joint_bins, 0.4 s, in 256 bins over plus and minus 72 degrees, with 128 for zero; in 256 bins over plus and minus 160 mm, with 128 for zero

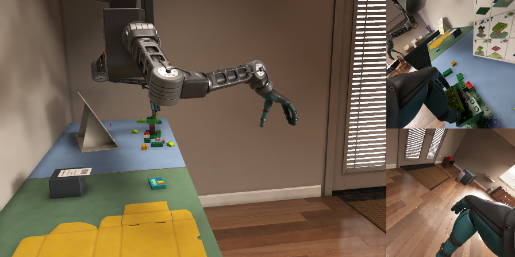R joints 0 65 -6 114 48 -61 28, 507 -406 1020, 0 0 -100, 100 0 0, 96, tips 15 -12 123, 21 106 124, 4 106 125, -13 107 122. L joints -48 44 38 104 90 -98 -117, 178 499 905, -1 -2 -100, 20 98 -2, 38, tips 15 -9 124, 13 -81 125, 6 -45 64, -10 -43 57. Torso joints 548. Base. Camera -127 -1647 1334, 24 94 -23, 97 -25 -3

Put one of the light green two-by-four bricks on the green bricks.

128 128 128 128 128 128 128 255 128 128 128 128 128 128 128 128 128 128 128 128 128 127 127 128 127 129 127 63 128 128 128 128 128 128 128 128 127 128 128 127 128 128 128 128
